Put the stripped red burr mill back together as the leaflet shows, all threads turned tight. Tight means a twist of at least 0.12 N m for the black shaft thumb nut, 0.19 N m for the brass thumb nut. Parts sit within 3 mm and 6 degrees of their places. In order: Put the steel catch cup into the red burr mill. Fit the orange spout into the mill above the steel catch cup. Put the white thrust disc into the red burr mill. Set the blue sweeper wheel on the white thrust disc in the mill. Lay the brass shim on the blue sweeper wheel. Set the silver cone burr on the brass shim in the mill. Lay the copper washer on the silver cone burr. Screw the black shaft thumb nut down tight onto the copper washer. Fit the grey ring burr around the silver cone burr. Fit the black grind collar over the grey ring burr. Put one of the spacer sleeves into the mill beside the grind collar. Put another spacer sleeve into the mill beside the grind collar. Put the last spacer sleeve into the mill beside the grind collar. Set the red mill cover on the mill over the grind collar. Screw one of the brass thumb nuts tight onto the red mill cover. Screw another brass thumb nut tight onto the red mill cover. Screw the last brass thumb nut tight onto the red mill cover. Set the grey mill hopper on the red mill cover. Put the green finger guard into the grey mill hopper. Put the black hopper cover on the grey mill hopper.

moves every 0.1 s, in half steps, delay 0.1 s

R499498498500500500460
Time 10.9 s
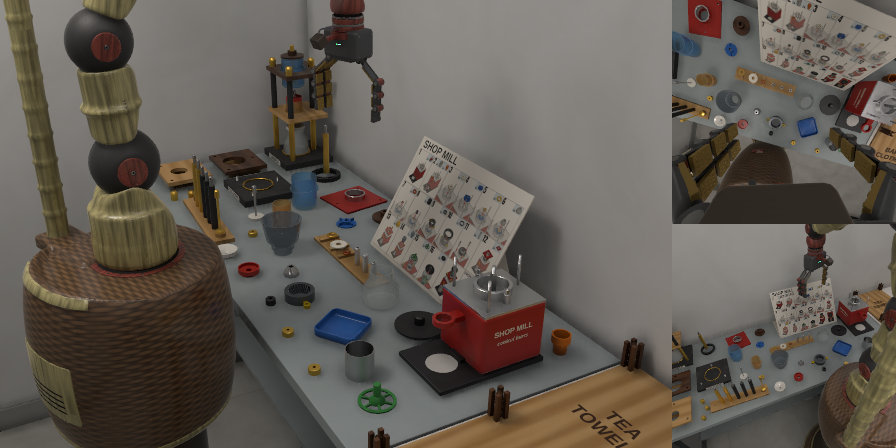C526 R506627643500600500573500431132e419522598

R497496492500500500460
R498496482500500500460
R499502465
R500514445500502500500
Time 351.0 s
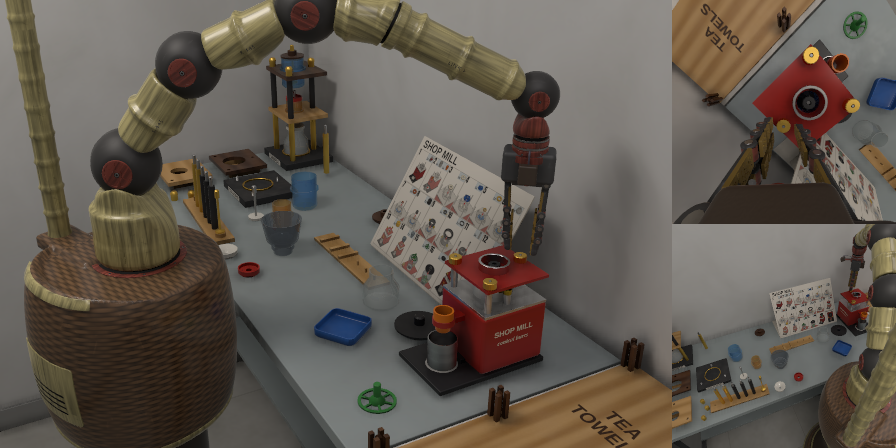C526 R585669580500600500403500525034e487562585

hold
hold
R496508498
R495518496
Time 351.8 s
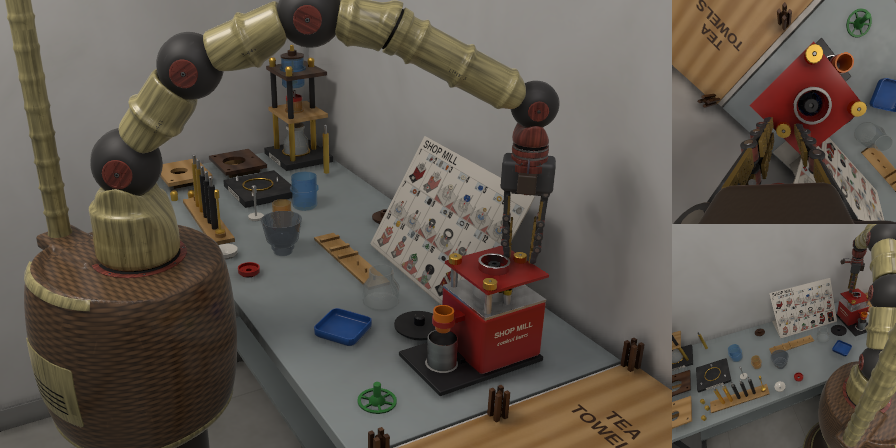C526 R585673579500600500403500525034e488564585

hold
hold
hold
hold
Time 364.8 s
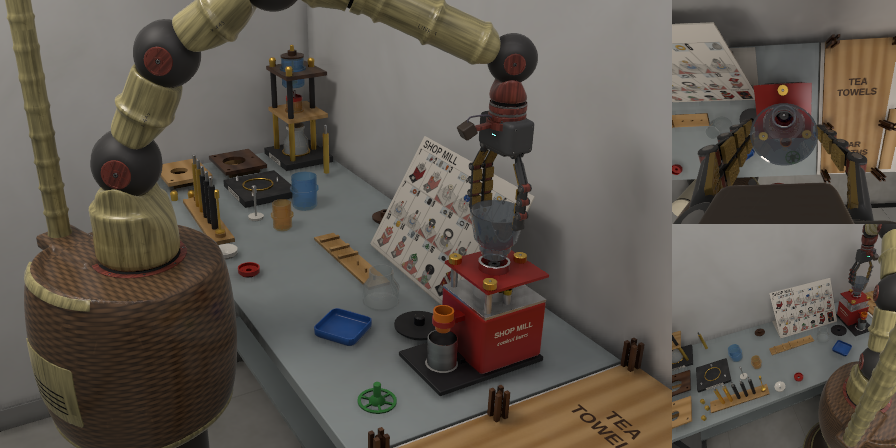C526 R572651573500600500545500410098e473548583

hold
hold
hold
R496496501
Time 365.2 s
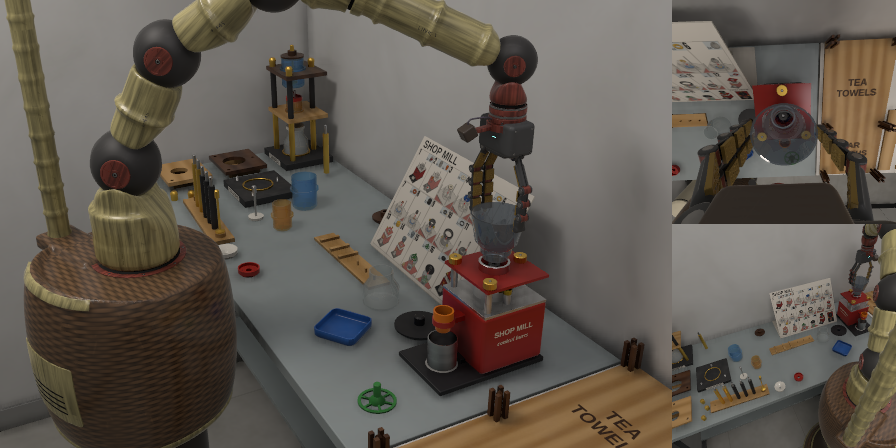C526 R573652573500600499545500411098e473548583

R492496503
hold
hold
hold
hold
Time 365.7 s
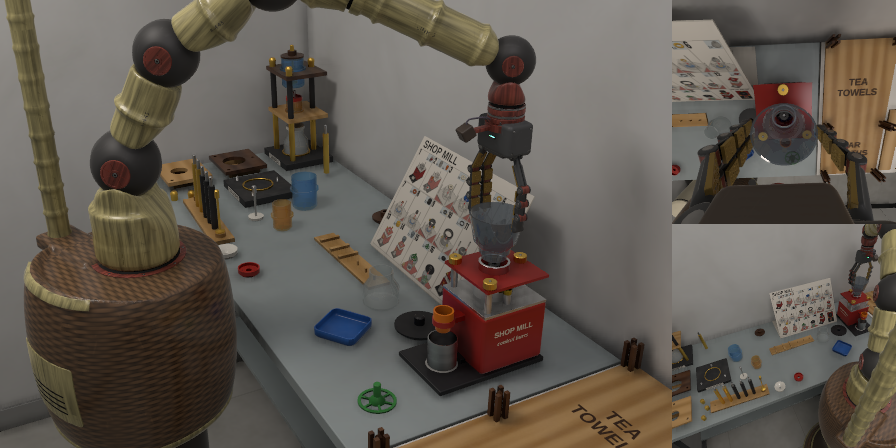C526 R572652573500600499545500411098e473548583

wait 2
R498496501
R498498501
R500500500
R497504499
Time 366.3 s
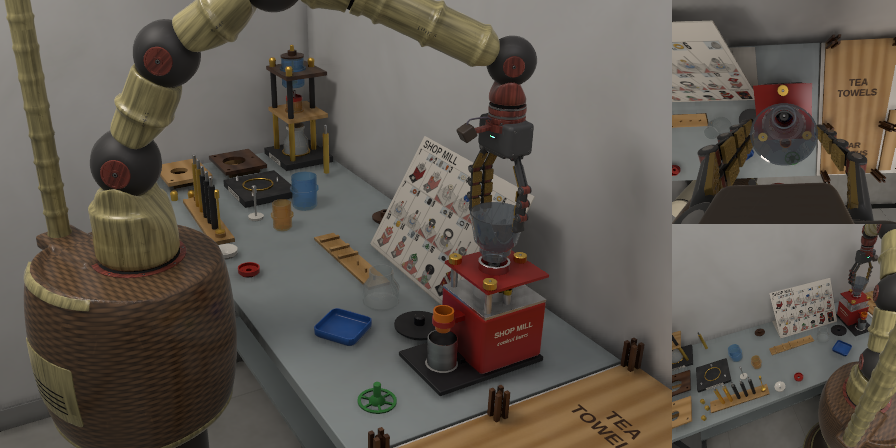C526 R572652573500600499545500411098e473548583

R497506499
R496506501
R496504501
R496504501
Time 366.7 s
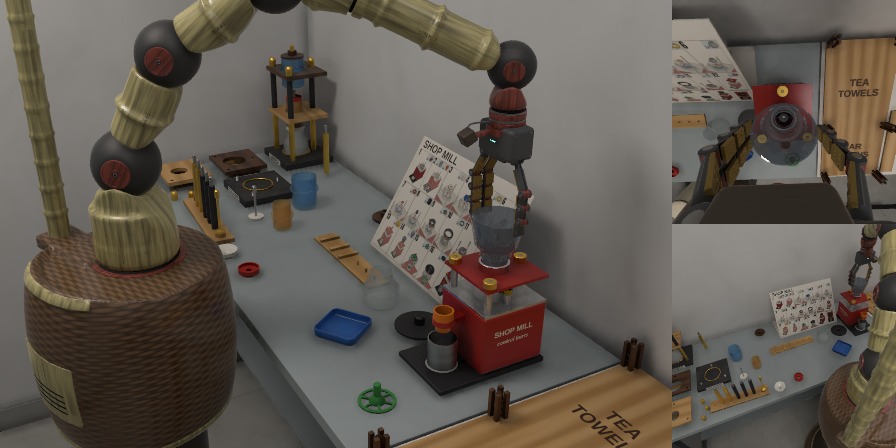C526 R573654573500600499545500411098e474549583

R497506499
R497506499
R497506499
R496504501
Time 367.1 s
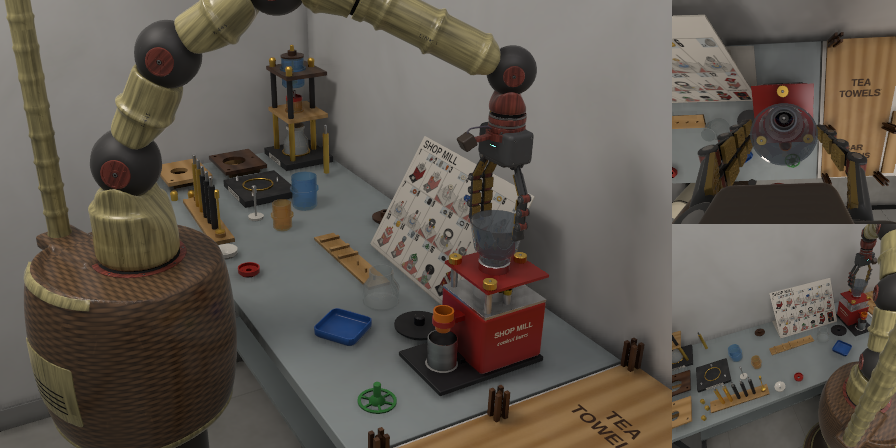C526 R573656573500600499545500411098e475550583

R496502501
R497498499
hold
hold
R497498499502500499510
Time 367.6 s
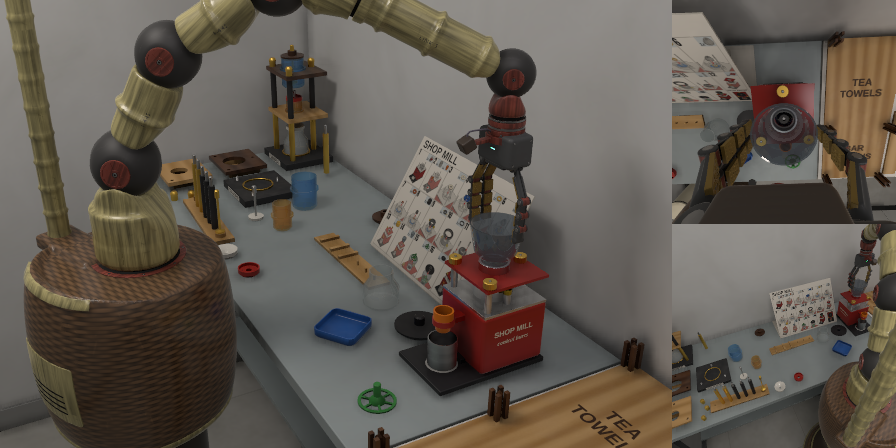C526 R572657573500600500545500411098e475550583

R497498499502500499508
hold
hold
hold
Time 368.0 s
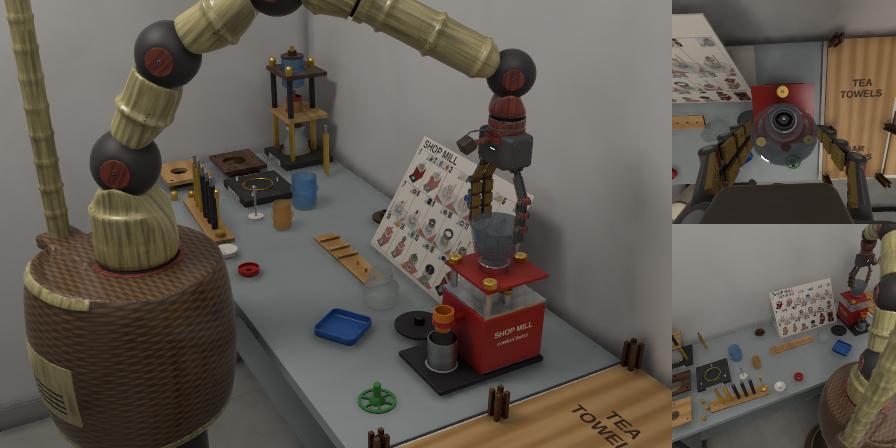C526 R573657573500600500545500411098e475550583

R496496501
hold
hold
hold
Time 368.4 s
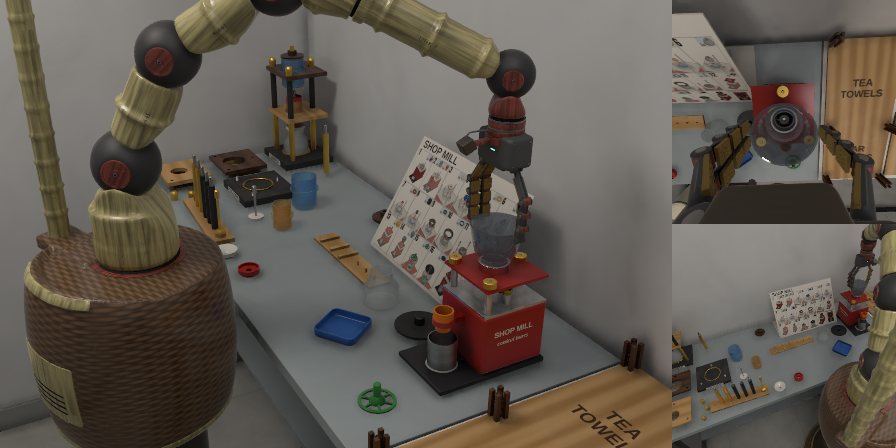C526 R572657573500600500545500411106e475550583

hold
R497482499
R497464499
R493442497
R484432494500500500460
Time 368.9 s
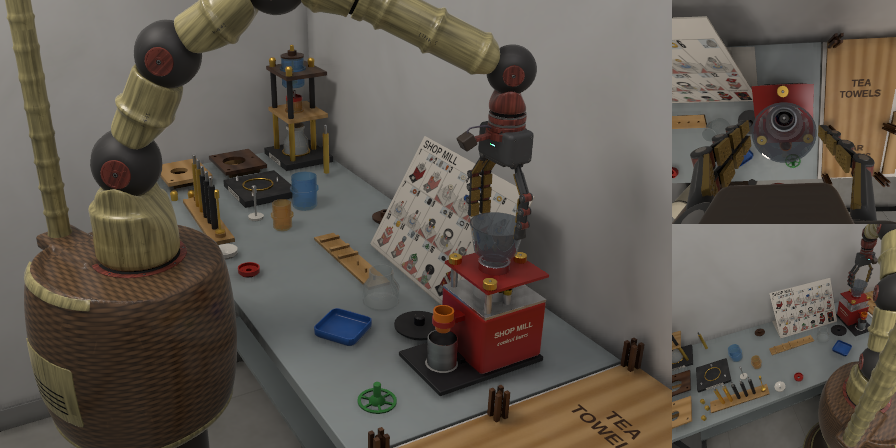C526 R573654573500600500545500411106e474549583

R473434484500500500460
R458450475500500500460
R441482464
R427510454
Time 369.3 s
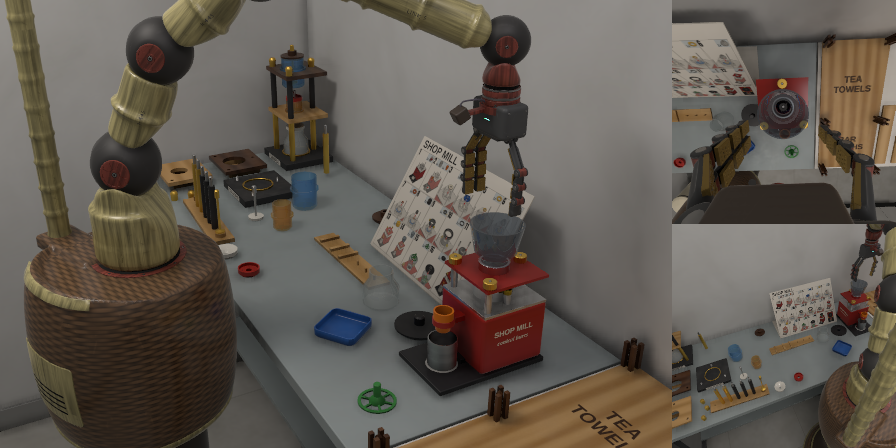C526 R568642570501600500545500411106e467543582

R420536450498500501460
R420552450498500501460
R422564453499500503460
R426570455501500502460
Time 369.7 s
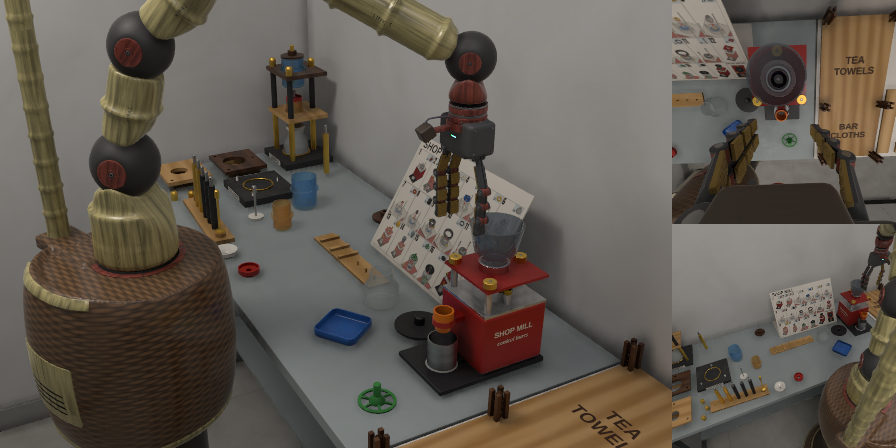C526 R552649560501600500545500411079e457538579

R428574456500500500460
R431576457498500501465
R433578460498500501500
R436582461
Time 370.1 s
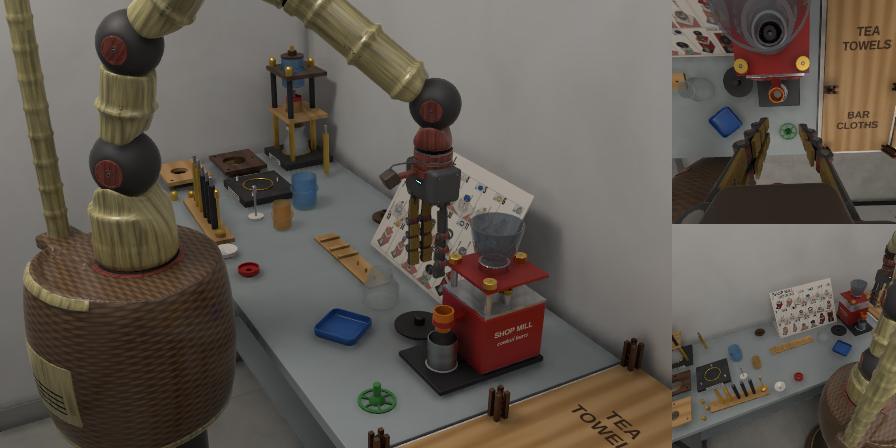C526 R539663552500600500545500411048e453538575

R438586464
R441588464
R446588468
R453588471
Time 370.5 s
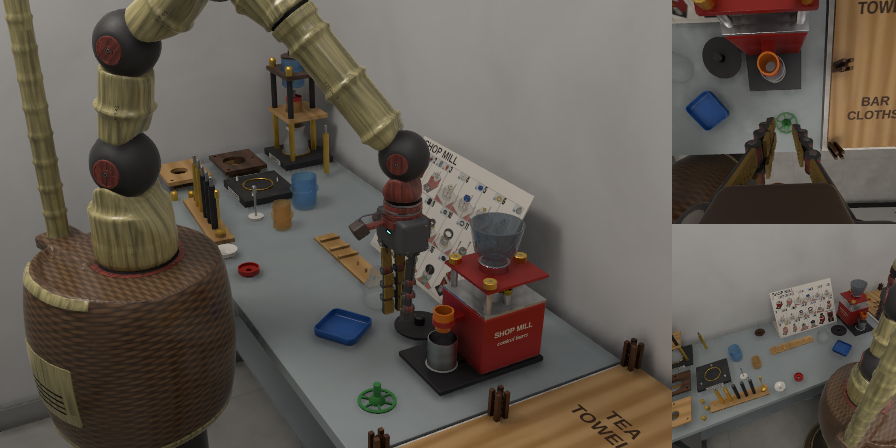C526 R524684543500600500545500411026e454542570

R461582477
R473570484
R483548492
R491528497
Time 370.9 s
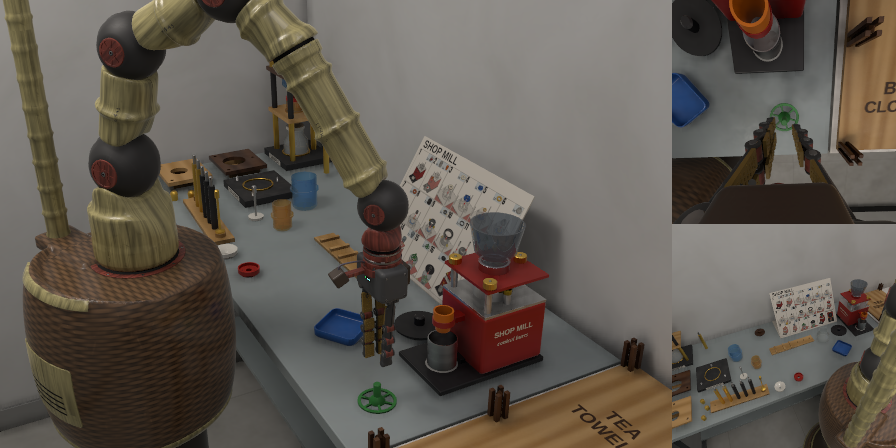C526 R517702538499600500545501411026e460550564

R494510499
hold
hold
hold
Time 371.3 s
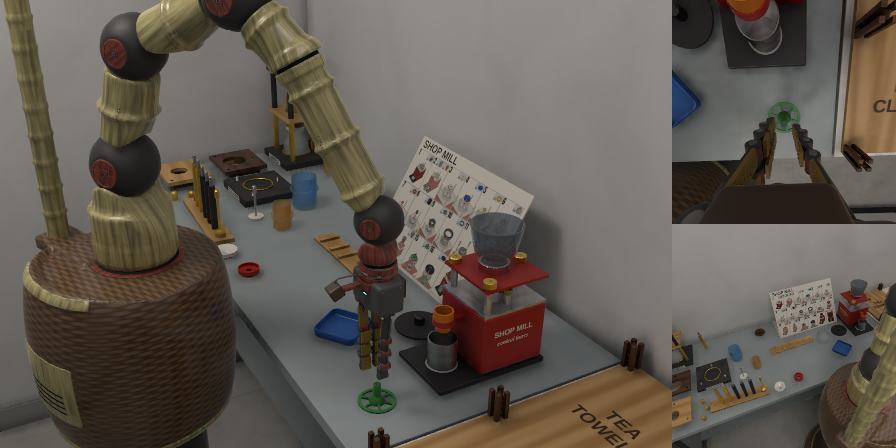C526 R516707538500600500545500411026e461552563

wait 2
R500514500
R500530500
R497540499
R497536499
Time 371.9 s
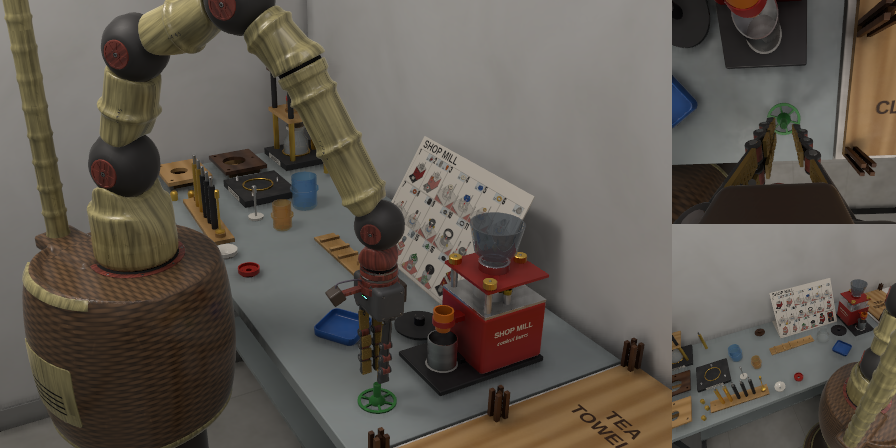C526 R516710537500600500545500411026e463554562

R497522499
R496510501499500498482
R496502501
R498500501
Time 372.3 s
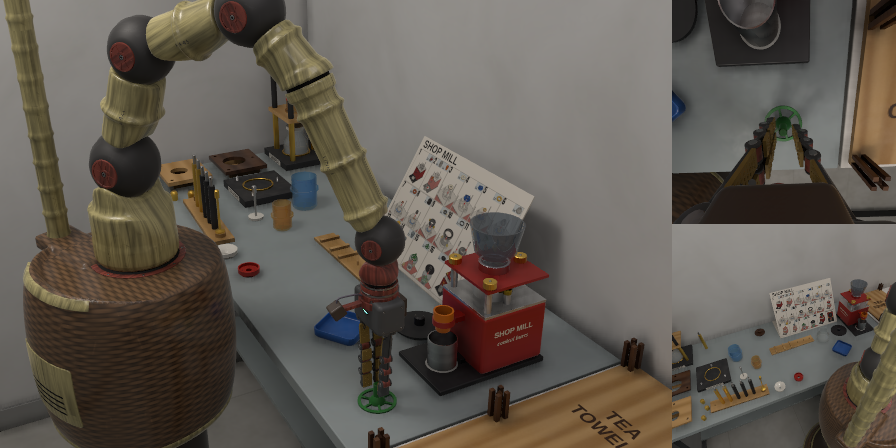C526 R516716537499600500545500411026e466558561

R500498500
hold
hold
hold
